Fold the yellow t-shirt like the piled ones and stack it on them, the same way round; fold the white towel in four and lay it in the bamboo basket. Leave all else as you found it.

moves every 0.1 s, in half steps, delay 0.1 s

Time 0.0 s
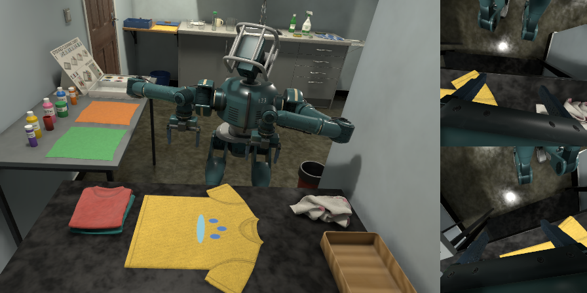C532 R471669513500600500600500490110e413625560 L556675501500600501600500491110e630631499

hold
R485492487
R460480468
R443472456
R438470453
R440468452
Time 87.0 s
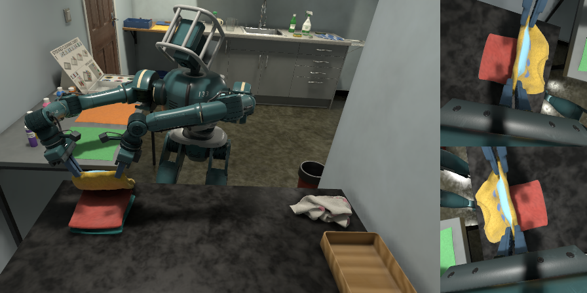C532 R389665442537593503508500400006e357631512 L422666445463593498492500600007e515601465

R504528470 L502530471
R501528469 L502530471
R502530471 L502528471498500500500
R504530470 L504528470
R504530470 L504528470
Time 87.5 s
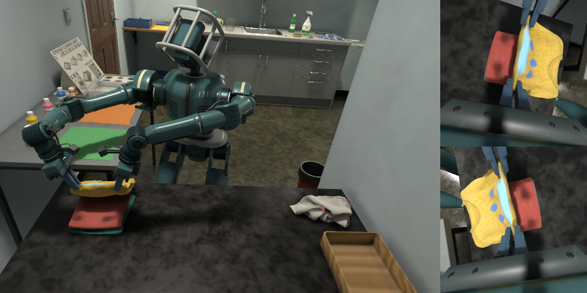C532 R390673435537593503508500400006e362634506 L423674437463593497493500600007e513608464

R502528471 L501530469
R502530471 L502530471
R502530471 L502528471
R504528470 L504528470
R504526470 L502528471
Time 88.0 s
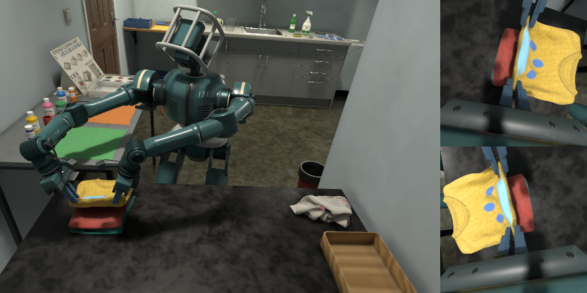C532 R391681427537593503508500400006e368636500 L423681429463593497493500600007e511615463

R502524473 L502526475
R501522475 L503522477
R501518477 L501518479
R501518479 L501518479
R501518479 L501518479
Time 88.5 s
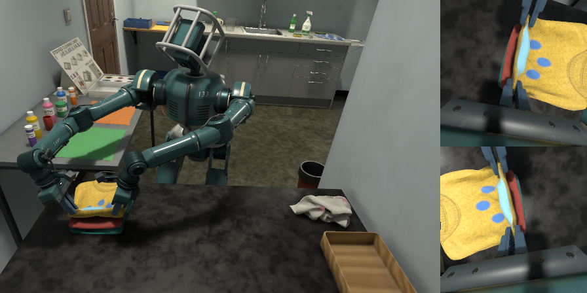C532 R391686421537593503508500400006e375636494 L424687423463593497493500600007e507621464

R502516481 L502516481
R501510487 L499510488
hold
hold
hold
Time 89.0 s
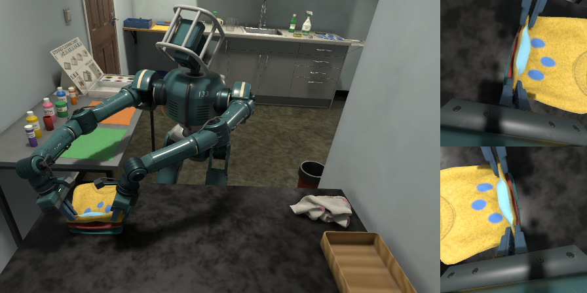C532 R391689418537593503508500400006e379636491 L424689421463593497493500600007e505624464

hold
R500500500500500500514 L502500500500500500513
hold
L500500498
hold
R499496496 L500496498
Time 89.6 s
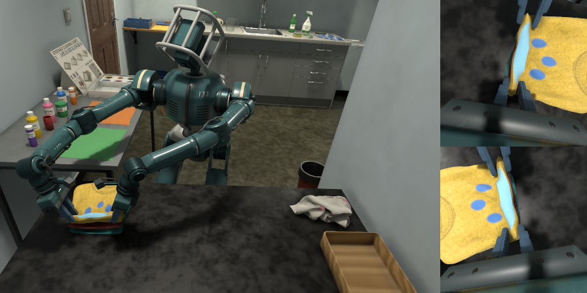C532 R391689418537593503508500400020e378636491 L424689421463593497492500600020e506624464

R500488492 L501488494
R502484489 L500482490
R502482489 L502482489
R501482487 L502484489500500500503
R499482488 L501482487
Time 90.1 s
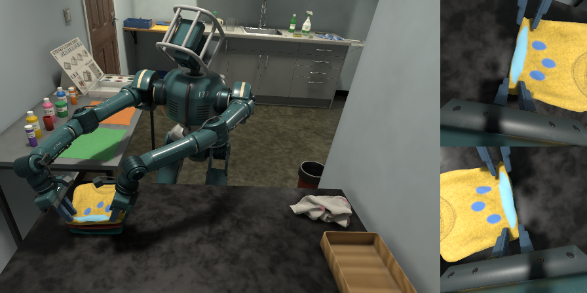C532 R391685416537593503508500400020e383633488 L424686419463593497493500600020e504623465

R500478492500500500509 L498478492500500500506
R500470498 L500468498
R500464502500500500513 L500462502500500500507
R499460504 L500460502
R495460513498500502507 L504462516500500498507
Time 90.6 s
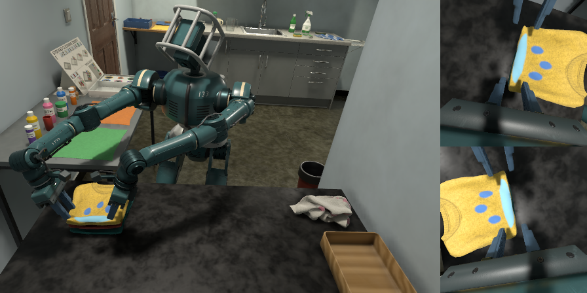C532 R391679415537593503508500400036e384630487 L424679417463593497492500600036e504620465

R484462530499500506500 L510462533501500494500e526452496
R477462544500500508507 L515462546500500492507
R474464549500500508500 L518464551502500489500
R476464549500500508507 L520464551502500489506
R476462547500500508500 L518464551502500489500
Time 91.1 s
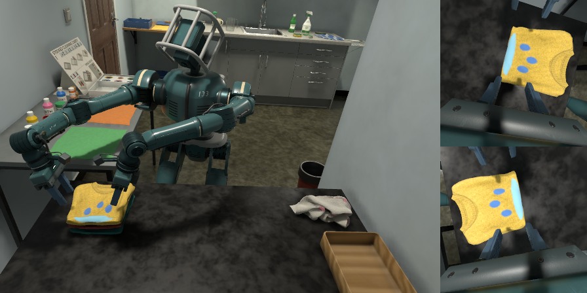C532 R387668424531595502508500400054e369628498 L427669427469595497492500600054e511606465

R476462547500500508506 L517462549502500491507
R476464547500500508500 L515462550502500491500
R476464549500500510507 L517462549502500491507
R474462547500500510500 L516464552502500489500
R480470537499500506500 L513472540500500492500
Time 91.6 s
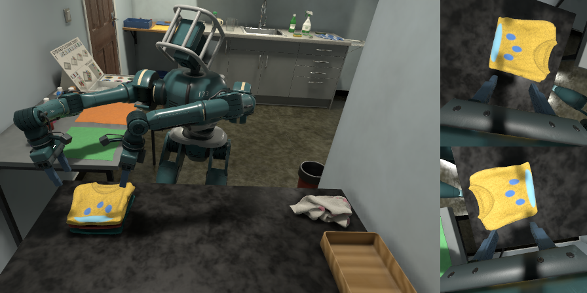C532 R380658436523597502508500400070e360624508 L432658440477597498492500600070e516595467

R490486519 L506486519
L503496503
hold
hold
R491528506500500502494 L506528509502500500494
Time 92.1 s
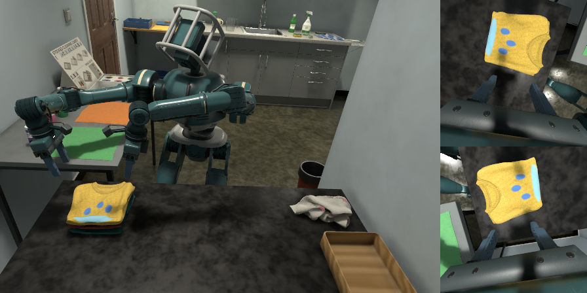C532 R378655440521598501508500400070e358624510 L433655444479598498492500600070e517593468

R483556514500500502488 L512558518502500500487
R478572519 L515572521500500500500
R478568519500500498493 L517568521500500500493
R477568517 L517568523500500500500e511512493
R477568517500500500494 L517568521500500500494
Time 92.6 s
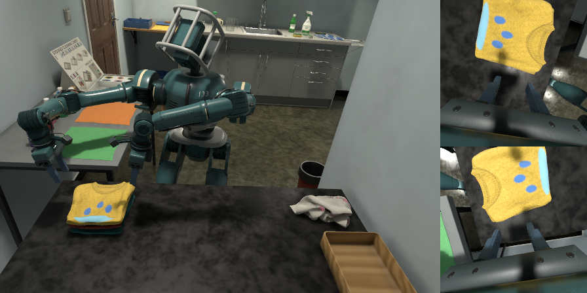C532 R374669444521598501508500400051e354630517 L437670449479598499492500600051e520597465

R478568519 L517568521
R481566517 L515566519
R491560512 L507558515
R499552506 L498552509
R505546505 L495548503
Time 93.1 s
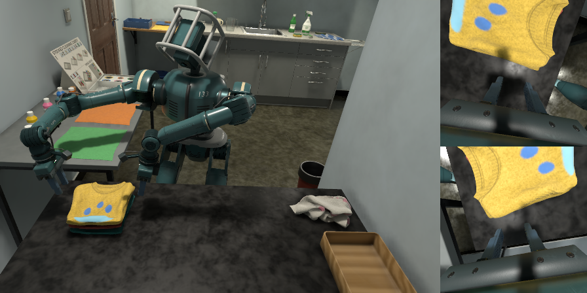C532 R370686448521598502508500400045e352636522 L440687454479598499492500600045e520603463

R505546505 L494546501
R505546505 L495546503
R507542503 L492542502
R511526502 L488526501
R515510503 L485510499
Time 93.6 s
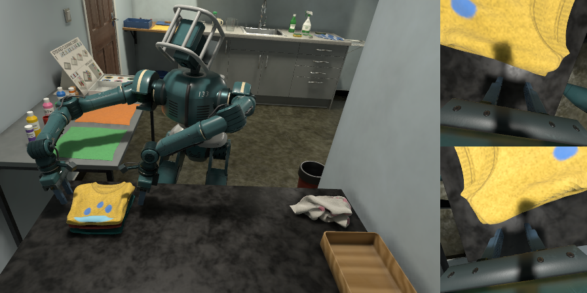C532 R371697449520598502508500400045e352639523 L438698454479598499492500600045e516609462

R519500504 L483500498
R519500502 L483500498
R516500500 L482500500
R516500500 L484498500
R517500502 L484498500
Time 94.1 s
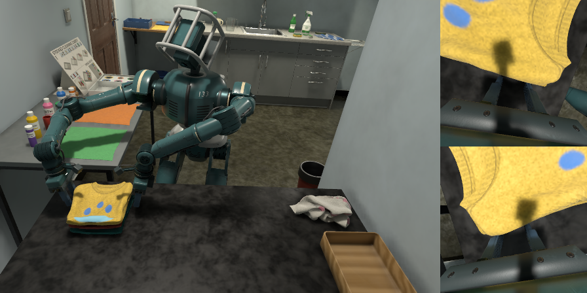C532 R376698450520598502508500400045e353640523 L434699454479598499492500600045e512611463

R517500502 L483500498
R515498503 L484500500
R515498501 L485498497
R516500500 L485498499
R521500501 L479498499
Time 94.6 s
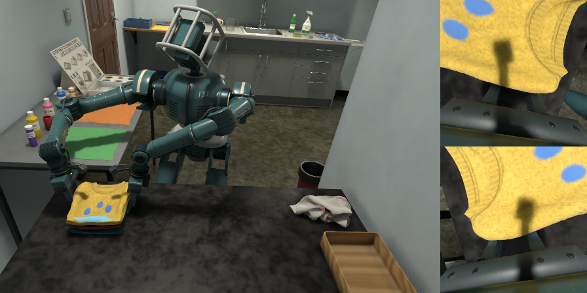C532 R379698450519598501508500400045e353640522 L430699454480598499493500600045e509612464

R523500501501500496500
hold
hold
hold
hold
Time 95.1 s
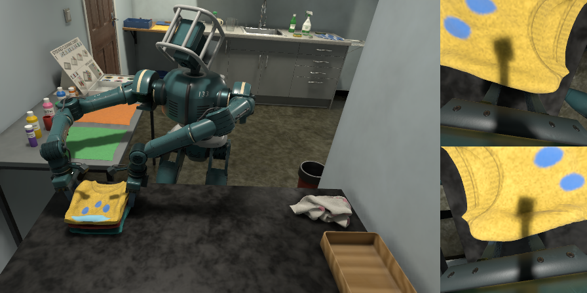C532 R379698450519598502509500400045e353640522 L430699453482598499494500600045e508613464

hold
hold
hold
hold
hold
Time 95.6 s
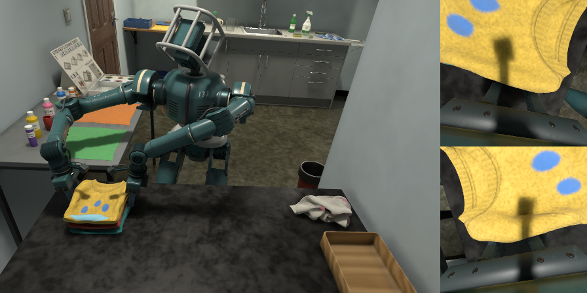C532 R379698450519598502509501400045e353640522 L430699453482598499494500600045e508613464

hold
hold
hold
hold
hold
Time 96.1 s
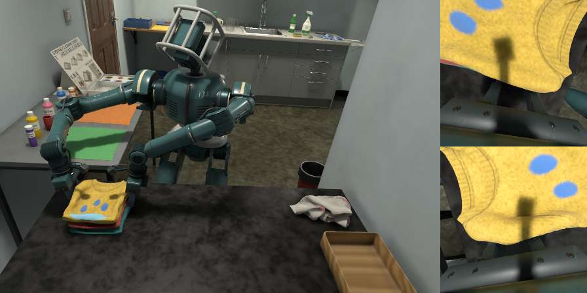C532 R379698450519598502509501400045e353640522 L430699453482598499494500600045e508613464

hold
hold
hold
hold
hold
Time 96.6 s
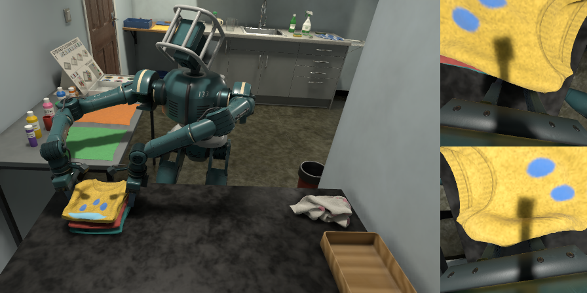C532 R379698450519598502509501400045e353640522 L430699453482598499494500600045e508613464

hold
hold
hold
hold
hold
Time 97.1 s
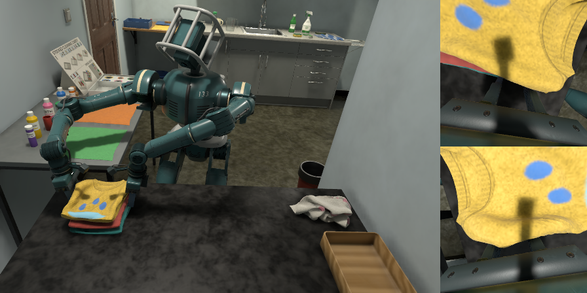C532 R379698450519598502509501400045e353640522 L430699453482598499494500600045e508613464

hold
hold
hold
hold
hold
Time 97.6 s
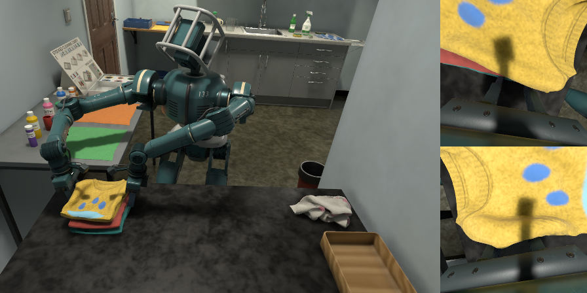C532 R379698450519598502509501400045e353640522 L430699453482598499494500600045e508613464

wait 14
R512502499 L488498501
R508502498 L492498502
R503502497 L496498501
R500500498 L502496502
R496492499 L506490501
R490484500 L510484500
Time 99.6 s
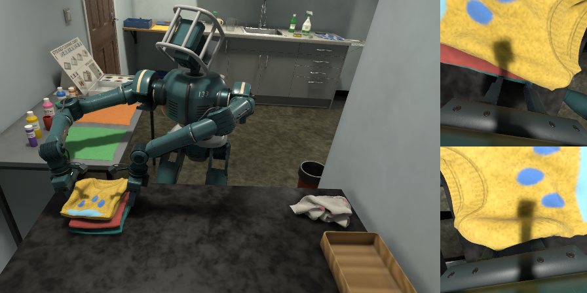C532 R379698450521598502508500400045e353640522 L430698454480598499493500600045e509612464

R487480499 L510480500
R489478498 L513478501
R491472496 L510474500e511476502
R491466496 L508468498
R493464495 L507464496
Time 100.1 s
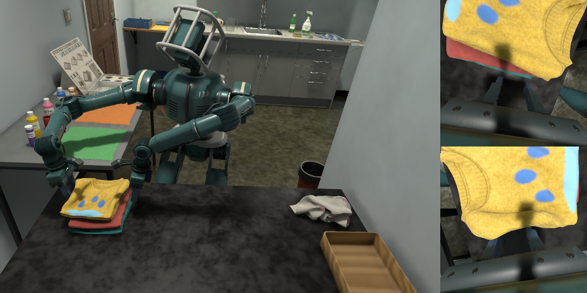C532 R376691449521598502508500400045e352637522 L433691454479598498492500600045e513606464

R493466495 L507466496
R495466495 L508466498
R495464495 L508464498
R500452492 L502452491
R504442489 L499440486500500502500
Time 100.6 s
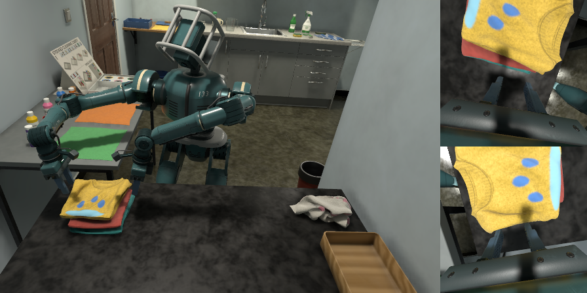C532 R375682448521598502507500400045e352635521 L435683453479598498492500600045e516602464

R507434486500500498500e506474482 L496434484
R509434486e508472480 L497434486498500502500
R507436486500500498500e509472477 L495436487498500502500
R509436486502500498500 L496436484500500502500
R507436486502500498500 L496436484500500502500
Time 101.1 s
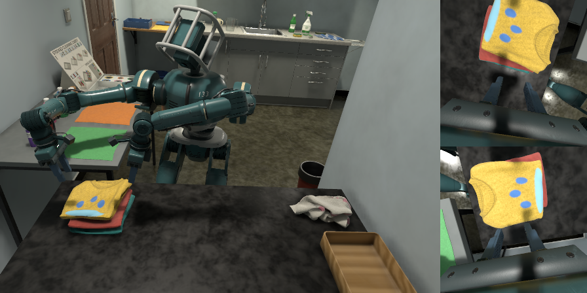C532 R377665444523597502508500400045e354629516 L434666449477597498492500600045e518596466

R508440488 L497440486500500502500
R505462493500500498500 L498462492500500502500
R503486497
L500500500
hold
hold
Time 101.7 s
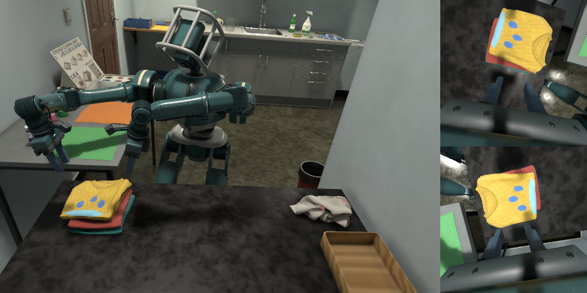C532 R378655442524597502507500400045e357624512 L433655446476597498492500600045e519593467

hold
hold
R500502500 L500502500
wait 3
R506516492499502496503 L487516489499502504503
R513532485500504492504 L476532477500504508504
R516540480502506489500 L472540469500506510500
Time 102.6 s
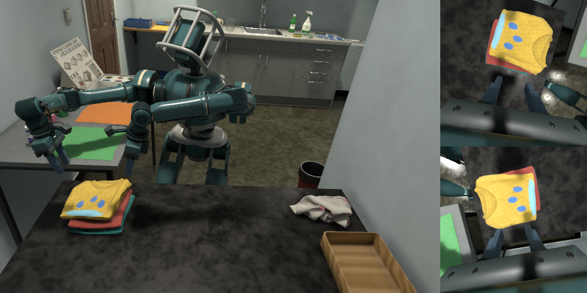C532 R380658441527596502506500400049e357626512 L431659444473596499494500600049e517596466

R518538480500506490500 L472538469498506511500
R520536481500506490500 L473536471498506511500
R518536481499506488504 L473538473498506511504
R516536482499506488500 L473538471499506513500
R516538482500504490500 L471536472501506512500
